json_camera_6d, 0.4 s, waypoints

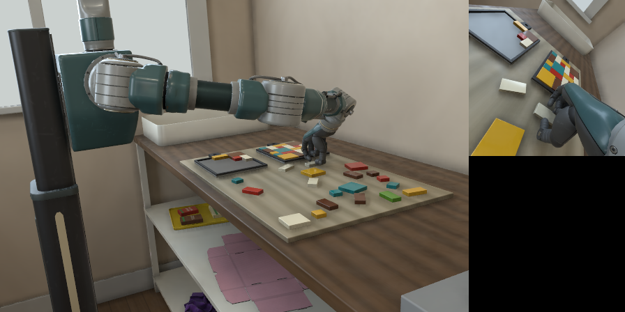R 245 24 1354, 6 97 25, -41 -21 89, 15, tips 17 26 107, 17 68 108, 6 44 74, -10 40 66, -21 39 59. Base. Camera 400, -7 -96 -25
{"arm": {"position": [0.245, 0.024, 1.354], "rotation": [-0.912, 0.155, -0.380, -0.406, -0.206, 0.890], "gripper": 0.015, "thumb": [0.017, 0.026, 0.107], "index": [0.017, 0.068, 0.108], "middle": [0.006, 0.044, 0.074], "ring": [-0.010, 0.040, 0.066], "little": [-0.021, 0.039, 0.059]}, "base": [0.000, 0.000, 0.000]}

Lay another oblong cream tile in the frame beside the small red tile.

{"arm": {"position": [0.246, 0.026, 1.354], "rotation": [-0.912, 0.155, -0.381, -0.407, -0.205, 0.890], "gripper": 0.013, "thumb": [0.017, 0.029, 0.107], "index": [0.017, 0.065, 0.108], "middle": [0.006, 0.044, 0.074], "ring": [-0.010, 0.040, 0.065], "little": [-0.021, 0.039, 0.059]}, "base": [0.000, 0.000, 0.000]}
